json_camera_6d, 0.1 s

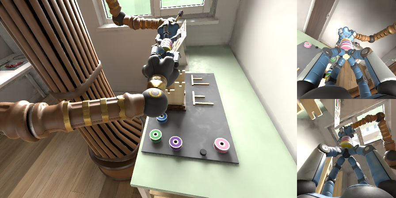R 65 -181 596, 18 -68 71, -47 -69 -54, 23, tips 0 -23 177, 21 1 176, 0 20 175, -20 0 176. L 94 -292 711, -18 67 -72, -28 -74 -61, 16, tips 0 17 179, 19 0 179, 0 -18 179, -17 0 179. Base. Camera 602, -11 -74 -66
{"right": {"position": [0.065, -0.181, 0.596], "rotation": [-0.861, 0.239, 0.448, -0.475, -0.694, -0.541], "gripper": 0.023, "thumb": [0.000, -0.023, 0.177], "index": [0.021, 0.001, 0.176], "middle": [0.000, 0.020, 0.175], "ring": [-0.020, 0.000, 0.176]}, "left": {"position": [0.094, -0.292, 0.711], "rotation": [0.943, -0.090, -0.319, -0.278, -0.739, -0.614], "gripper": 0.016, "thumb": [0.000, 0.017, 0.179], "index": [0.019, 0.000, 0.179], "middle": [0.000, -0.018, 0.179], "ring": [-0.017, 0.000, 0.179]}, "base": [0.000, 0.000, 0.000]}

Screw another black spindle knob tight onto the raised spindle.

{"right": {"position": [0.066, -0.182, 0.595], "rotation": [-0.863, 0.244, 0.443, -0.472, -0.705, -0.530], "gripper": 0.020, "thumb": [0.000, -0.020, 0.176], "index": [0.018, 0.000, 0.175], "middle": [0.000, 0.019, 0.175], "ring": [-0.017, -0.001, 0.174]}, "left": {"position": [0.094, -0.292, 0.711], "rotation": [0.944, -0.090, -0.319, -0.278, -0.740, -0.613], "gripper": 0.000, "thumb": [0.002, 0.002, 0.171], "index": [0.007, -0.001, 0.173], "middle": [-0.001, 0.004, 0.166], "ring": [-0.004, 0.000, 0.172]}, "base": [0.000, 0.000, 0.000]}
